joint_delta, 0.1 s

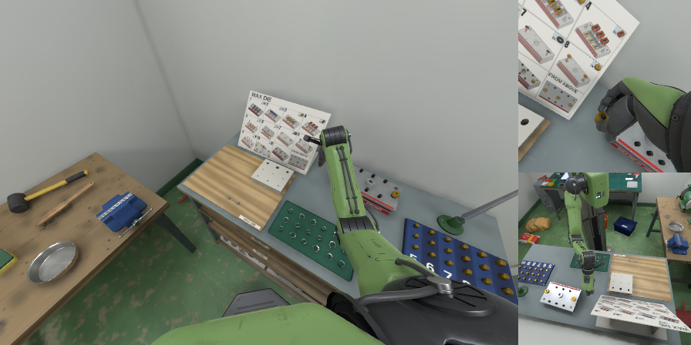R joints 31 22 90 -92 34, 597 -361 130, -3 3 -100, 76 -65 -4, 17, tips 15 30 124, 24 62 125, 6 62 125, -10 42 56. Torso joints 775. Base. Camera 126 -13 675, 63 -10 -77, -15 -99 0

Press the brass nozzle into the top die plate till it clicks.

R485549490479577485t501516496i498491497m500493497r500500500
